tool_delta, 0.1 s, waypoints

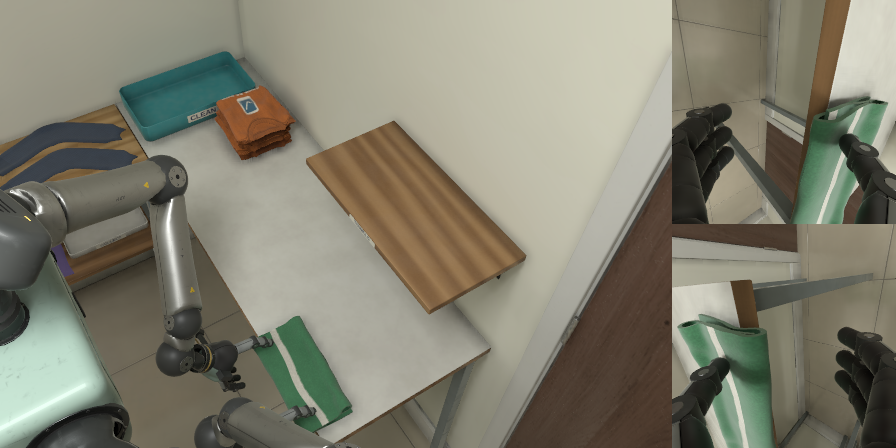R -88 1380 535, 55 76 35, -65 65 -40, 101, tips 0 -62 145, 23 57 147, 0 57 147, -23 57 147. L -187 1381 697, 54 76 35, 64 -65 41, 102, tips 0 63 145, 23 -56 147, 0 -57 147, -23 -56 147. Base. Camera 2130, 1 78 62, 100 -1 0

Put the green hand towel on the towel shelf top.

R500496500498500500493t500504500i500496500m500496500r500496500 L500504500500500500492t500496500i500505500m500505500r500505500 B500499500
